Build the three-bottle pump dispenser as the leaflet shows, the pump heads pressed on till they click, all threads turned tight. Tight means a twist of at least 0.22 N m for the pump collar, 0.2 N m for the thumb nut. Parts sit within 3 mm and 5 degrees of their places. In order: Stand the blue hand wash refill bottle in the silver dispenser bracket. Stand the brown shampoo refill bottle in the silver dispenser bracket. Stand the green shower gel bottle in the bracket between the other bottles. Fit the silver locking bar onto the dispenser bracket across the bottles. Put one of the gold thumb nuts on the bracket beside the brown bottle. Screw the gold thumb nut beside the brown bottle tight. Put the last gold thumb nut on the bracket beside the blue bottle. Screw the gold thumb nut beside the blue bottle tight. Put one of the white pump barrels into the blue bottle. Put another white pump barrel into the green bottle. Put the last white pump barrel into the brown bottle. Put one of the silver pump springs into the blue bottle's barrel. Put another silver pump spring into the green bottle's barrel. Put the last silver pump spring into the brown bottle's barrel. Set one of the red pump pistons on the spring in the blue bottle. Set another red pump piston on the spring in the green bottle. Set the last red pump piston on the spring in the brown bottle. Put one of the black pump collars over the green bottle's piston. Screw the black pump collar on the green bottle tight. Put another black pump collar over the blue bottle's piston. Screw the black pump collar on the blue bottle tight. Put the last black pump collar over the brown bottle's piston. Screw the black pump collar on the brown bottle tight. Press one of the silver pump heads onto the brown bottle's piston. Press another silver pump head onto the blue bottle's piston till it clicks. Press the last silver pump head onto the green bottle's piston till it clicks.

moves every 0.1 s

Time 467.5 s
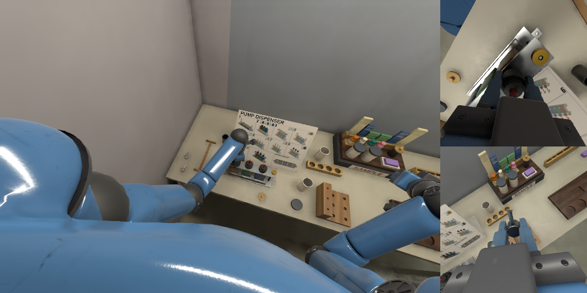C558 R651635302548571552573500432023e575650242 L521707354500600500480500598041e473646289 E518558

L500500499500544500500
L500500499500554500500
L500500499500556500500
L500500499500556500500
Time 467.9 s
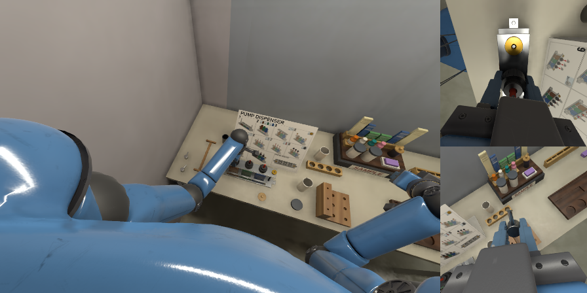C558 R651635302548571552573500432023e575650241 L521707353500600501557499582041e473647289 E518558

L500500500499556500500
L500500500499556501500
L499500499500555500500
L499500499500556500500
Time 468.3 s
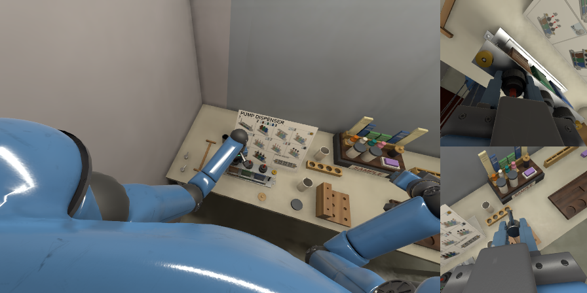C558 R651635302548571552573500432023e575650241 L521707353501600501599499511041e473647289 E518558

L499500499500556501500
L500500499500556501500
L500500499500555500500
L500500500499555500500
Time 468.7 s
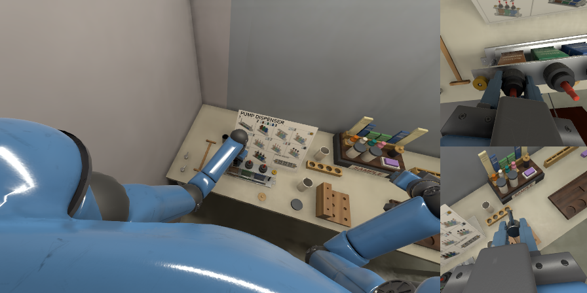C558 R651635302548571552573500432023e575650242 L521707353501600501574500433041e473647289 E518558

L500500500499556501500
L500500499500556501500
L499500499500556500500
L499500499500556500500
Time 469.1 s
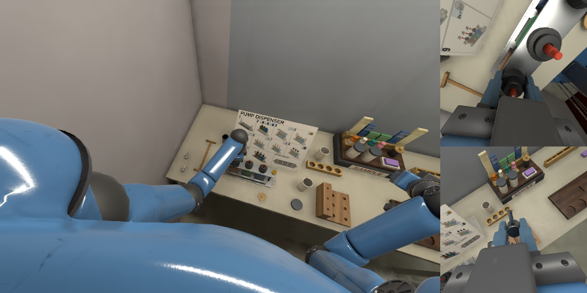C558 R651635302548571552573500432023e575650241 L521707353500600500498500400041e473646289 E518558

L499500499500556500500
L500500499500555501500
L500500500500555501500
L500500500500552500500
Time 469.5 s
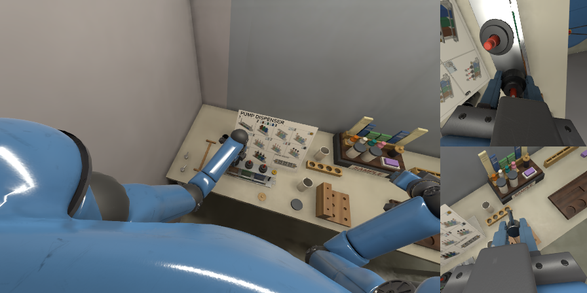C558 R651635302548571552573500432023e575650242 L521707354500600501425500434041e473647289 E518558

L499500499499548500500
L499500499500544500500
L499500499500542500504
L500500499500540501500
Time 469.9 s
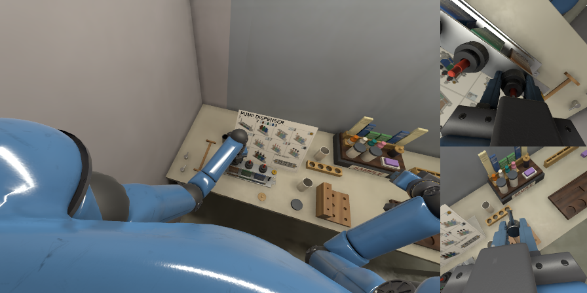C558 R651635302548571552573500432023e575650241 L521707353500600500400500491042e473646289 E518558

L500500499500534500500
L499500500500520500500
L499499500500508500500
hold
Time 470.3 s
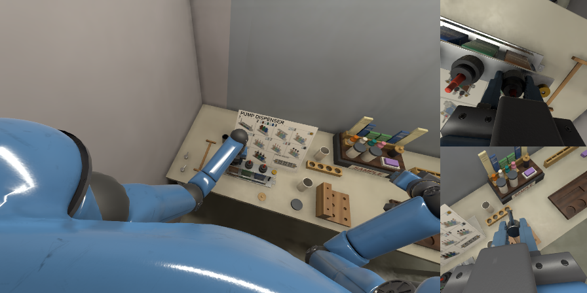C558 R651635302548571552573500432023e575650242 L521707353500600500401500514040e473646289 E518558

hold
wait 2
L500499500501502500511
hold
L500499500500502500500
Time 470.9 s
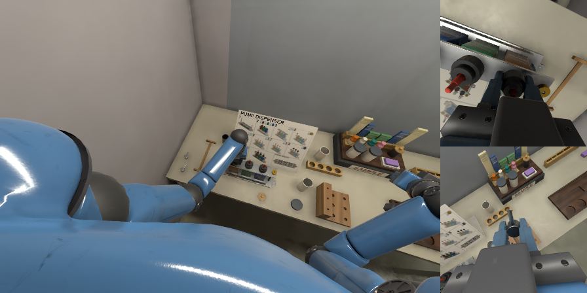C558 R651635302548571552573500432023e575650242 L521707353500600500401500514040e473647289 E518558

hold
hold
hold
R493502502497496498500 L499492499
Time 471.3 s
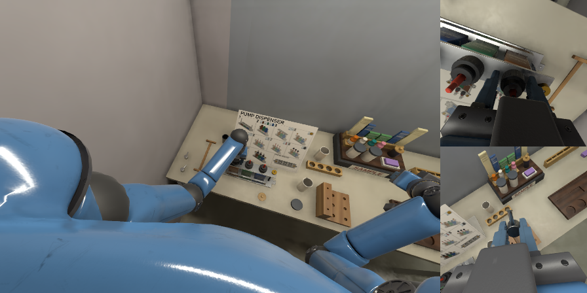C558 R650635302548571552574500433023e575650242 L521707353500600500401500516051e473646289 E518558

R481507507491489495500 L499478499500499500500
R468511513484482491500 L498466501502489499500
R457515517480475488500 L496460503506473497500
R451517519477470488500 L491458505508462495500
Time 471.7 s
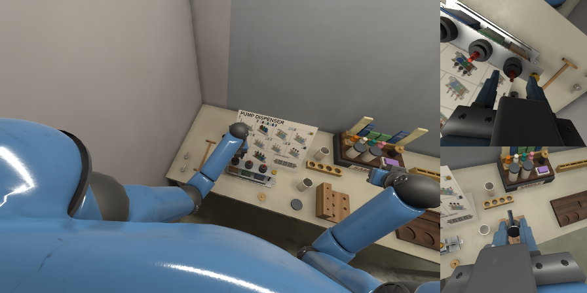C558 R635641308543577547589473462023e569651241 L519691354503600507401503489051e471647288 E518558

R449518520477469488500 L486458508509457493500
R449518520478468489500 L481461510509457491500
R450518520479467490500 L478463512508457490500
R451518520479466491500 L475465514507458488500
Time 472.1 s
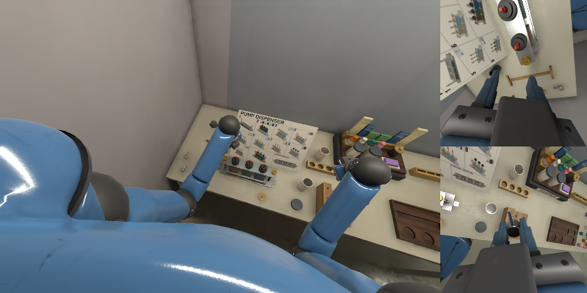C558 R613649318536585539587454520023e563652242 L511674359507597523430521432051e467649284 E518558

R450518520480465491500 L472467515507459486500
R450518520481465492500 L470470515507459485500
R449517520482465493500 L468472516506459483500
R449517520483464494500 L467473516505460481500
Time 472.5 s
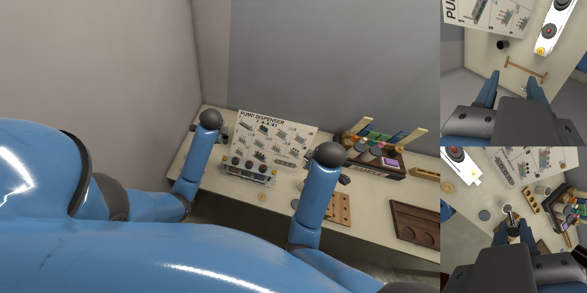C558 R590657326528591530555459573023e560651246 L497661366512592538489540409051e463650282 E518558

R449518520485463494500 L467473516505461480500
R450517521487462495500 L467473516505463479500
R450517521487462496500 L467473516505463477500
R449518520488461497500 L467473516504464475500
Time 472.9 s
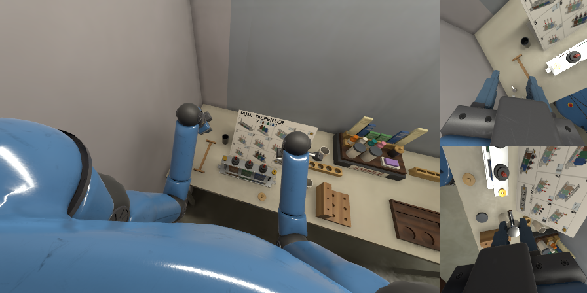C558 R568665336520595524501475597023e556650252 L483649373516583553553538424051e458651282 E518558

R449518520489461498500 L467473516504465473500
R450517520488462499500 L469474516504467473500
R451516519487462500500 L471476514503471475500
R451516519487461501500 L476480512502477478500
